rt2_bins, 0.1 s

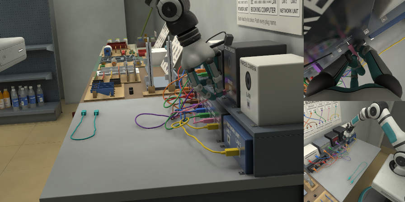R 761 -193 134, 41 -3 -91, -91 -2 -40, 30, tips 0 28 100, 11 -2 148, 12 17 147, -12 17 147, -13 -3 149. Base. Camera 557 -1286 379, 3 97 -23, 100 -4 -7

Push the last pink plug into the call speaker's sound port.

0 128 128 130 130 126 130 207 128 128 128 128 128 128 128 128 128 128 128 128 128 128 128 128 128 128
